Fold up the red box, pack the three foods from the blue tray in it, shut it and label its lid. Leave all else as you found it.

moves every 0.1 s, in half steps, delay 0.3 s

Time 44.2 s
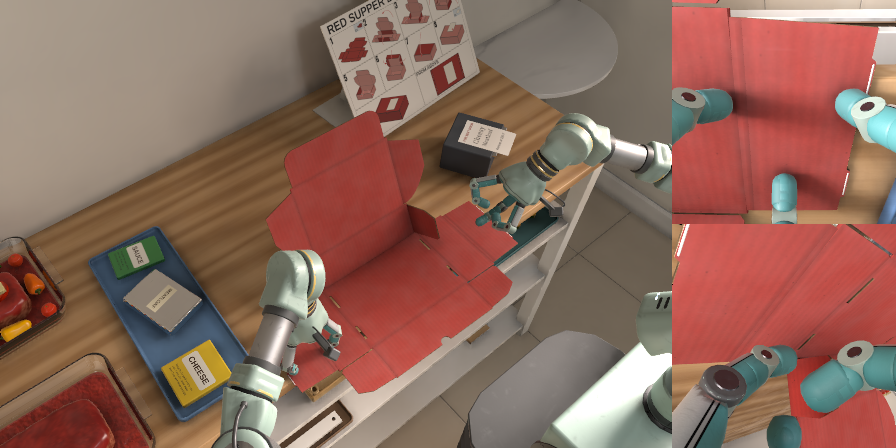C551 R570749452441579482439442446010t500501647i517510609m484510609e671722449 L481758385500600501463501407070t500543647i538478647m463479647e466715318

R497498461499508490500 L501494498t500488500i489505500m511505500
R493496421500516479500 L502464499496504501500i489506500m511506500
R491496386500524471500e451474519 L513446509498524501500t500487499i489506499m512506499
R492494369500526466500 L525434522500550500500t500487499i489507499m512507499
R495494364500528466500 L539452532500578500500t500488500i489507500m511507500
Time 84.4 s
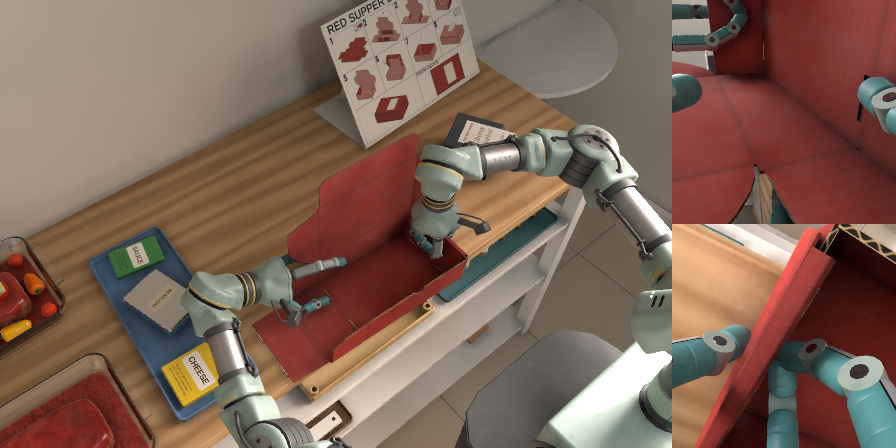C551 R544753437504600503417505445010t500471645i504500645m495501646e609702450 L489748420580537547500578438081t500558647i553469647m477487648e474737330

Rm532488473
Ri469489474
hold
R499496496i468489474
R499492498m533488473
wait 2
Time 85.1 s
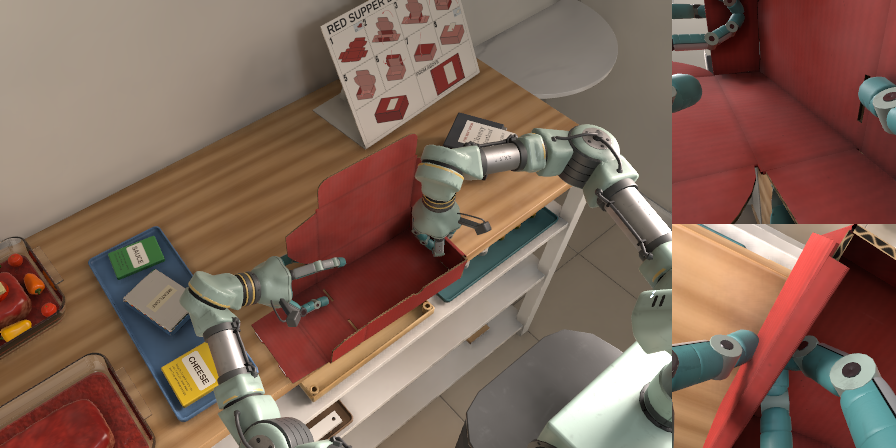C551 R544753437505600503417505445009t500475643i504495644m495496645e609702450 L489748419580538547500578437081t500558647i553469647m477488647e474736330

Rt500519492i468488473m534488472
hold
Ri467488472
Rt500520491m534488471
hold
Rm535487471
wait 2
R501506498
R501514498i466488471m535488470
R501520498
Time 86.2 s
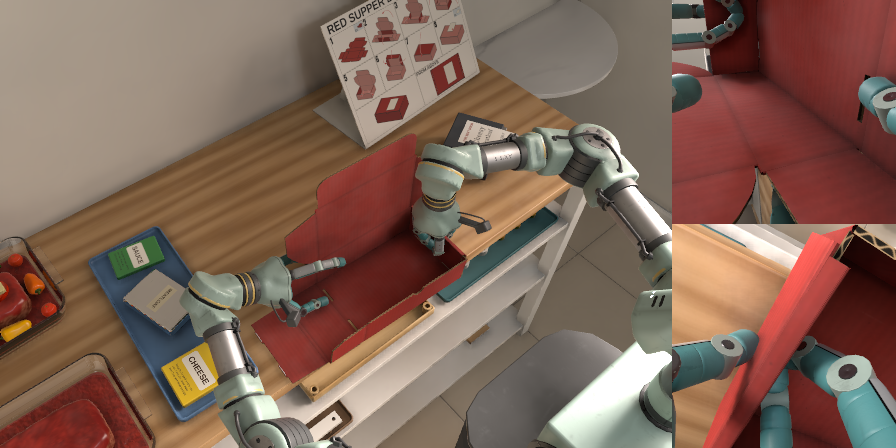C551 R544752437505600503417505445009t500475644i504495645m495495646e610702450 L489748419580538547500578437081t500558647i553469647m478488647e474736330

R499524498
R499530498
R499536498
R499536498
hold
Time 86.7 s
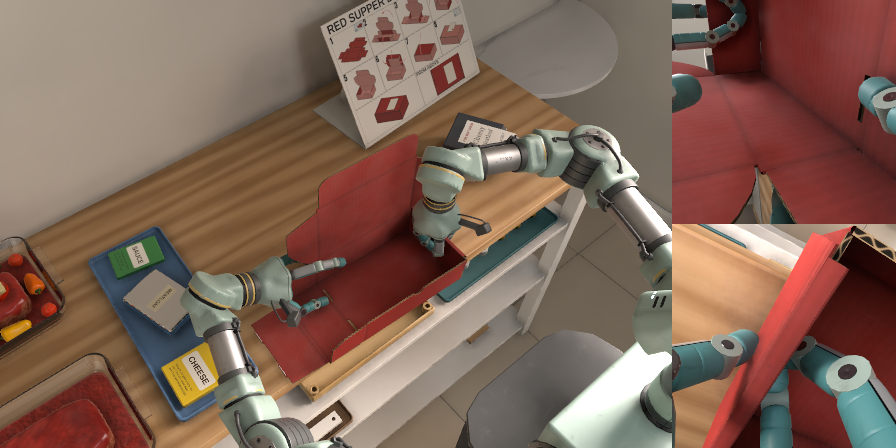C551 R544753437504600503417505445009t500475644i504495645m495495646e610703450 L489748419580538547500578438081t500558647i553469647m477488648e474736330

hold
hold
hold
hold
R504508507498496501500 L502492499
